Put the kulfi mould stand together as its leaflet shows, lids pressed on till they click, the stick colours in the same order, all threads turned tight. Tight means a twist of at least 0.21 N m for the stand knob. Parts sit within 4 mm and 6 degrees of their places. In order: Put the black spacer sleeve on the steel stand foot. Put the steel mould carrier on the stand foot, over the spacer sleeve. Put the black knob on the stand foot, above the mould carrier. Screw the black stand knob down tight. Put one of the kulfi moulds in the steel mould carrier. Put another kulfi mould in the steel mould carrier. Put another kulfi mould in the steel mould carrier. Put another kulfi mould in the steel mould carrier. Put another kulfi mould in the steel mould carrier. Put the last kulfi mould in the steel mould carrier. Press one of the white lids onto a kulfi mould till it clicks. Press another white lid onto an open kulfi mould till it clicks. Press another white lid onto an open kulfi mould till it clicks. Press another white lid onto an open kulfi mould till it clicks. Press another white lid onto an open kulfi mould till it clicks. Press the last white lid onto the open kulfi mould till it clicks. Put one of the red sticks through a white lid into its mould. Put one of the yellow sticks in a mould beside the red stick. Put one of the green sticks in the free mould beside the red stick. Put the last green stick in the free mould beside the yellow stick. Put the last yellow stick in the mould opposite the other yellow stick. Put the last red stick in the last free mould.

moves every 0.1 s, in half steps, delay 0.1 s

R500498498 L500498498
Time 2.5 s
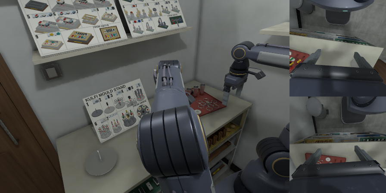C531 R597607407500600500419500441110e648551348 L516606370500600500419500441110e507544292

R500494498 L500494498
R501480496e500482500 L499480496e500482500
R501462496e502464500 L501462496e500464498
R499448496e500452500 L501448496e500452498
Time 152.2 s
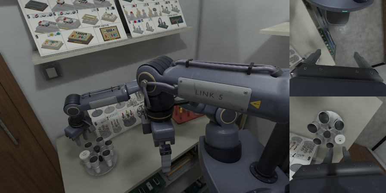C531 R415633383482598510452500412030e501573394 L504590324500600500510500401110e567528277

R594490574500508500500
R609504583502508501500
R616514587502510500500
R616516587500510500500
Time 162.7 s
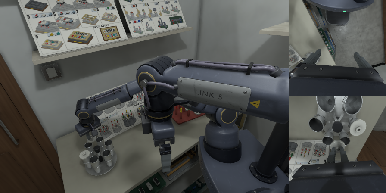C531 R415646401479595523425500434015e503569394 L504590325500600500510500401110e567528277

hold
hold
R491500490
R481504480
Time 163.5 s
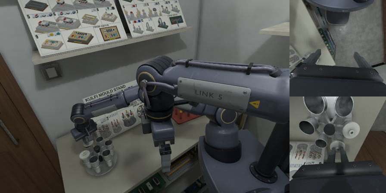C531 R410649396480595523425500434015e499576391 L504590325500600500510500401110e567528277

R502518500
R502520500
R502522500
R504524499
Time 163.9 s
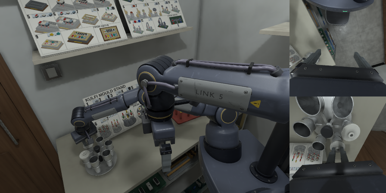C531 R410652396479595524425500434015e498579390 L504590325500600500510500401110e567528277

R504526499
hold
R506516499
R506510499
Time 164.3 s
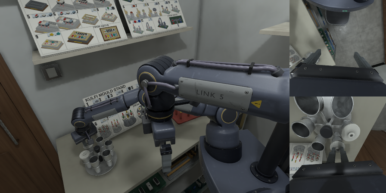C531 R409653396478595524425500434015e498580390 L504590325500600500510500401110e567528278

R506506499
R506502499
R506500499
hold
hold
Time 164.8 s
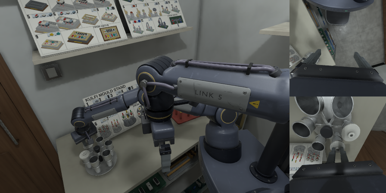C531 R410653396479595524425500434015e498579390 L504590325500600500510500401110e567528277

R504500499500500498513
R504498499
hold
hold
hold
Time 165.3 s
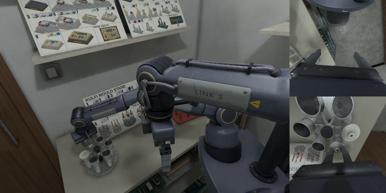C531 R410653396480595523425500434028e498579390 L504590325500600500510500401110e567528277

R504494501
R504480501
R502458500
R502420500498500500503
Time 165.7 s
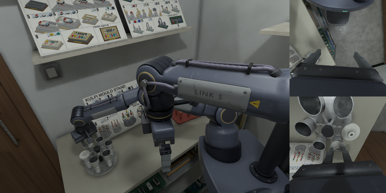C531 R410650396480595523425500434028e498579390 L504590325500600500510500401110e567528277

R509398504
R537408524e534432529
R569448545500500498500
R593476568497500497500
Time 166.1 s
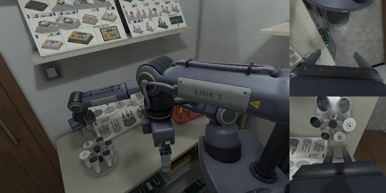C531 R414634399480595523425500434031e502570392 L504590324500600500510500401110e567528277

R603500576
R610516580497500497500
R610522578497500497500
R610524580497500495500
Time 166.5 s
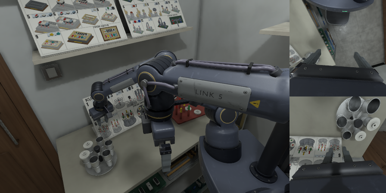C531 R434634414481596521425500433031e517552405 L504590325500600500510500401110e567528277

R612524582497500495500
R608524581495500495500
R609524583
R607522583497500497500
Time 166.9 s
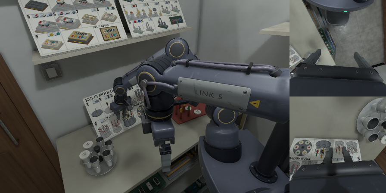C531 R456639431484597518426500433031e532543415 L504590325500600500510500401110e567528277

R609522585497500497500
R605522584497500497500
R606524588497500497500
R601524587497500497500
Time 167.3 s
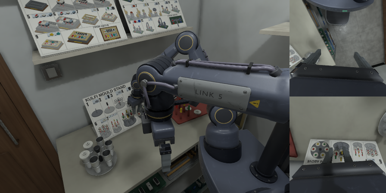C531 R478644449485598516426500433031e545539422 L504590325500600500510500401110e567528277

R602522589497502495500
R602522590497502495500
R598522591497500497500
R601524593497500497500
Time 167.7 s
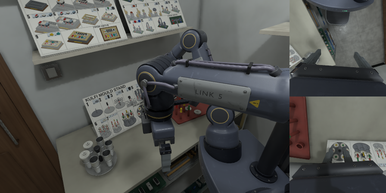C531 R498649468488598513425500434031e552538428 L504590325500600500510500401110e567528277

R597522594497500497500
R595522594497500497500
R595524594497500497500
R593522595497500497500e521530551
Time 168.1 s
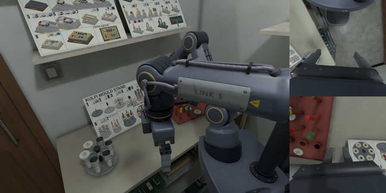C531 R518655487491599511425500434031e556541435 L504590325500600500510500401110e567528277

R593522597497500497500
R592522599498500499500
R590524598498498499500
R592524599497500497500
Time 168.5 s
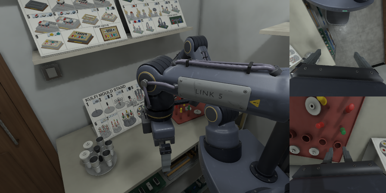C531 R536660508492599508425500434031e560548446 L504590325500600500510500401110e567528277

R590524602497500497500
R588522600497500497500
R588522600
R586522599499500496500
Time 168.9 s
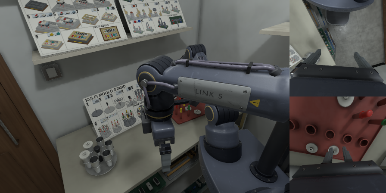C531 R554665529495600505426499433031e565562458 L504590325500600500510500401110e567528277

R577520590
R564516575500500498500
R549510556
R529506536500500498500
